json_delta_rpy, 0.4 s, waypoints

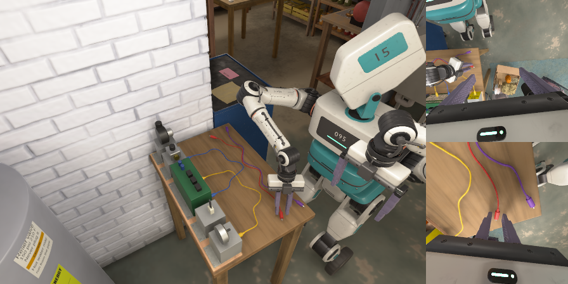R 418 12 31, 16 21 -97, -79 61 0, 29. L 390 215 344, 0 0 -100, 0 100 0, 128. Base. Camera 935 356 994, -38 -61 -70, -83 56 -5

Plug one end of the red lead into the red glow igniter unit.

{"right": {"position": {"x": 0.0, "y": 0.0, "z": -14.9}, "rotation": {"roll": 0.0, "pitch": -0.1, "yaw": 0.1}}, "left": {"position": {"x": -0.1, "y": 0.1, "z": -0.1}}, "base": {"forward": 0.1, "left": 0.0, "turn_left": 0.0}}
